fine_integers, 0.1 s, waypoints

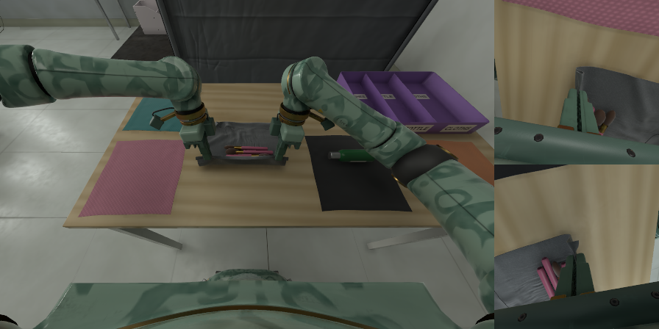R 477 -94 63, -18 11 -98, -98 1 19, 3. L 479 117 63, -18 -10 -98, 98 0 -18, 2. Base. Head 0 57. Camera 187 0 463, 54 0 -84, 0 -100 0
47693,-9441,6317,21469,-21965,-3281,271,47899,11728,6254,-21595,-21783,3105,228,0,0,0,-20,9988

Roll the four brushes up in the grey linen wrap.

51524,-9473,5912,20638,-21269,-4575,533,51708,11681,5878,-20782,-21106,4378,0,12,0,6,-49,9983
